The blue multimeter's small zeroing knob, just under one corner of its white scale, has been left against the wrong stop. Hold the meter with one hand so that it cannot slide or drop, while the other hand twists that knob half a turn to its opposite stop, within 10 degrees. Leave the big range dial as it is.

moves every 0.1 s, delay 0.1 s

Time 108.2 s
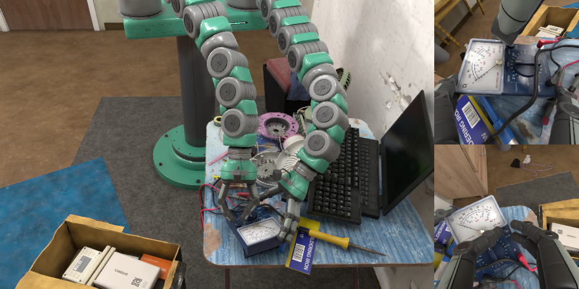C541 R512679388497582442400501507012t500485645i512514647m488514647e492584473 L534689392443571458467527590126t500586639i512418642m488417641e565614478

R501511498t500505500i500495500m500495500e497513497
R501508497t500505500i500495500m500495500
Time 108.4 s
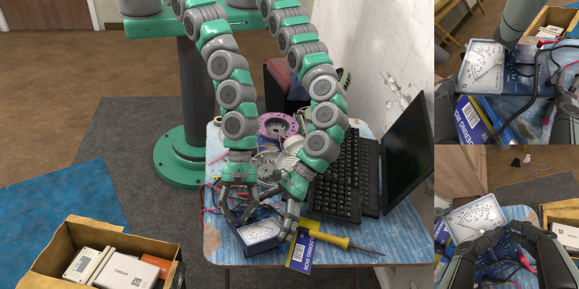C541 R512681387497582443400501507007t500488645i512512647m488512647e492586473 L533689392443571458467527590126t500586639i512418642m488417641e565614478

R500507498t500505500i500495500m500495500
R501506499500499500500t500505500i500495500m500495500 L500501500
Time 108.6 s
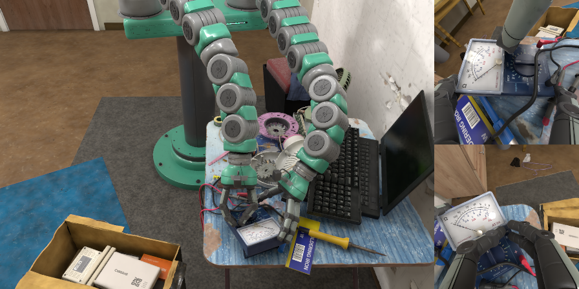C541 R512683387496582442400501507002t500490645i512509647m488509647e491589472 L533689392443571458467527590126t500586639i512418642m488417641e565614478

R500505499500494503500t500503498i500497498m500496498 L499501500499501500500
R500505499499486506500 L499501500
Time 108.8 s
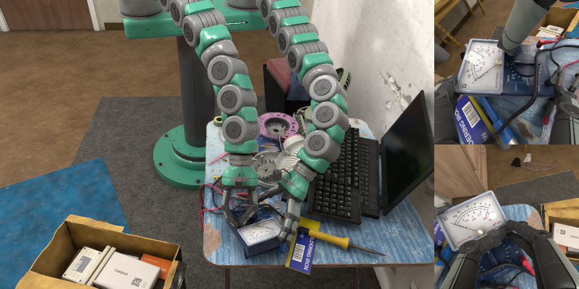C541 R513683387497582442400501507000t500493646i512506647m488509647e491589472 L534689392443571458467527590126t500586639i512418642m488416641e565614479

R499505499498474511500 Lt500476509i500521507m500522508
R500504500497465515500
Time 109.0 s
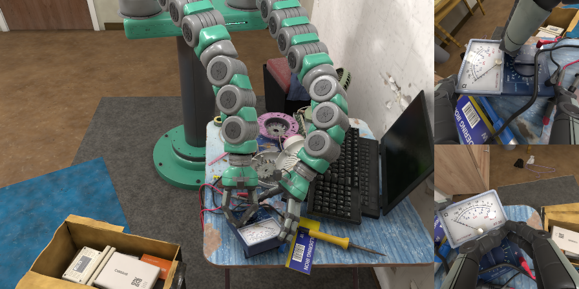C541 R513683387499581442400497498000t500493644i512505645m488508646e490589472 L534689392443571458467527590126t500586639i512418642m488416641e565614479

R500504500497460516500
R500505500496459517500
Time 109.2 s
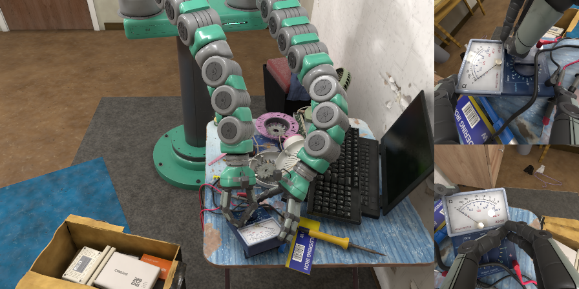C541 R513683387504580440404486474000t500493644i512505645m488509646e487588471 L534689392443571458467527590126t500586639i512418642m488416641e565614479

R500505500495461516500
R500504500495463515500
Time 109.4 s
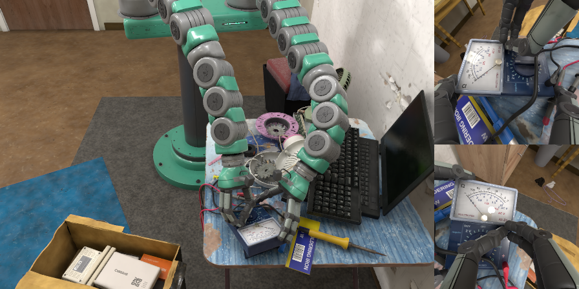C541 R513684387512580441418474449000t500494644i512505645m488509646e482587470 L534689392443571458467527590126t500585639i512418642m488416641e565614479

R500504500495465514500
R500505500495465514500
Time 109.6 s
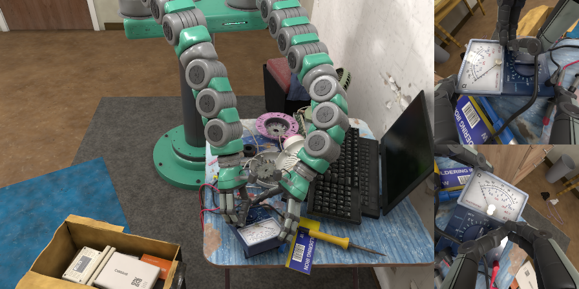C541 R514684387518579442438463431000t500494643i512505645m488509646e477587469 L534689392443571458467527590126t500585639i512418642m488416641e565614479

R500505500495465514500
R500504500494464514500
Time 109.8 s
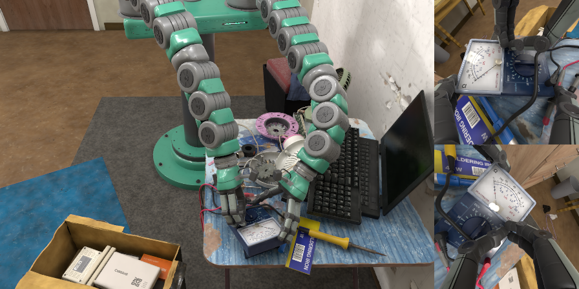C541 R514684387523579444460455420000t500494643i512505645m488509646e471590469 L534689392443571458467527590126t500585639i512418642m488416641e565614479

R500504500493463513500
R500503500493463513500e472528497
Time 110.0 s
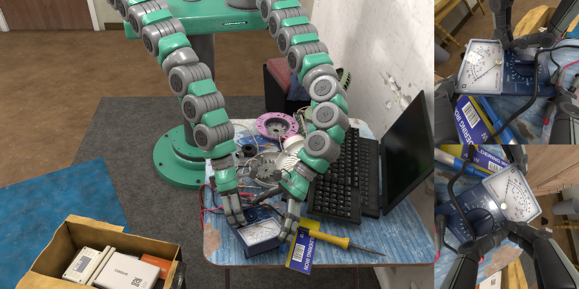C541 R514684388528580447486449415000t500495643i512505645m488509646e463595468 L534689392443571458467527590126t500585639i512418642m488416641e565614479

R500503500493464512500e483518494
R501503500494469510500e490511494 Lt500478509i500522508m500523509
